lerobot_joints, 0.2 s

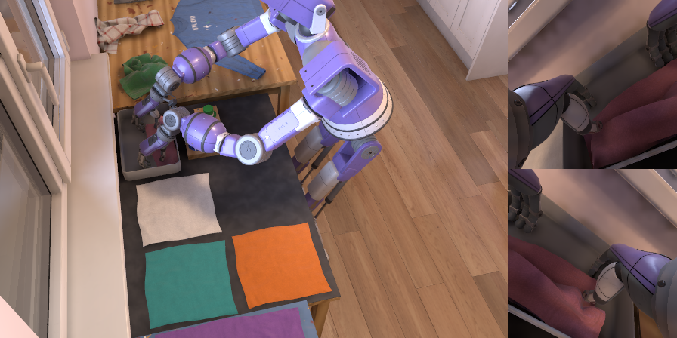R joints 62 31 -47 78 28 -58 34, 609 -186 4, -1 0 -100, 100 3 -1, 33, tips 15 23 124, 21 70 125, 4 70 125, -13 71 122. L joints 69 4 -56 65 10 -69 53, 606 -17 7, -2 1 -100, -100 -4 2, 32, tips 16 -23 124, 21 -71 125, 4 -70 125, -13 -71 122. Torso joints 455. Base. Camera 519 1186 1392, -14 -61 -78, -97 23 -1
{"right_j1.pos": 62.4, "right_j2.pos": 30.8, "right_j3.pos": -47.2, "right_j4.pos": 78.0, "right_j5.pos": 27.9, "right_j6.pos": -58.3, "right_j7.pos": 34.3, "right_grip.pos": 34, "right_thumb_x.pos": 14.9, "right_thumb_y.pos": 22.6, "right_thumb_z.pos": 123.8, "right_index_x.pos": 21.2, "right_index_y.pos": 70.3, "right_index_z.pos": 125.1, "right_middle_x.pos": 3.6, "right_middle_y.pos": 70.5, "right_middle_z.pos": 125.1, "right_ring_x.pos": -12.9, "right_ring_y.pos": 71.3, "right_ring_z.pos": 121.9, "left_j1.pos": 68.8, "left_j2.pos": 4.0, "left_j3.pos": -56.2, "left_j4.pos": 65.4, "left_j5.pos": 9.9, "left_j6.pos": -69.0, "left_j7.pos": 53.4, "left_grip.pos": 34, "left_thumb_x.pos": 15.7, "left_thumb_y.pos": -22.9, "left_thumb_z.pos": 124.4, "left_index_x.pos": 21.0, "left_index_y.pos": -70.6, "left_index_z.pos": 125.3, "left_middle_x.pos": 4.5, "left_middle_y.pos": -70.1, "left_middle_z.pos": 125.2, "left_ring_x.pos": -12.5, "left_ring_y.pos": -71.1, "left_ring_z.pos": 121.5, "t1.pos": 454.7, "forward.pos": 0.0, "left.pos": 0.0, "turn_left.pos": 0.0}

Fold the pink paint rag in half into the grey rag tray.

{"right_j1.pos": 62.3, "right_j2.pos": 30.8, "right_j3.pos": -47.2, "right_j4.pos": 77.8, "right_j5.pos": 27.8, "right_j6.pos": -58.1, "right_j7.pos": 34.3, "right_grip.pos": 32, "right_thumb_x.pos": 14.8, "right_thumb_y.pos": 24.6, "right_thumb_z.pos": 123.8, "right_index_x.pos": 20.8, "right_index_y.pos": 70.1, "right_index_z.pos": 125.1, "right_middle_x.pos": 3.6, "right_middle_y.pos": 69.5, "right_middle_z.pos": 125.1, "right_ring_x.pos": -12.9, "right_ring_y.pos": 67.3, "right_ring_z.pos": 121.9, "left_j1.pos": 68.7, "left_j2.pos": 3.6, "left_j3.pos": -56.3, "left_j4.pos": 64.1, "left_j5.pos": 9.6, "left_j6.pos": -67.9, "left_j7.pos": 53.5, "left_grip.pos": 34, "left_thumb_x.pos": 15.5, "left_thumb_y.pos": -22.9, "left_thumb_z.pos": 124.3, "left_index_x.pos": 21.1, "left_index_y.pos": -70.5, "left_index_z.pos": 125.3, "left_middle_x.pos": 4.5, "left_middle_y.pos": -70.0, "left_middle_z.pos": 125.2, "left_ring_x.pos": -12.5, "left_ring_y.pos": -71.1, "left_ring_z.pos": 121.5, "t1.pos": 454.6, "forward.pos": 0.0, "left.pos": 0.0, "turn_left.pos": 0.0}
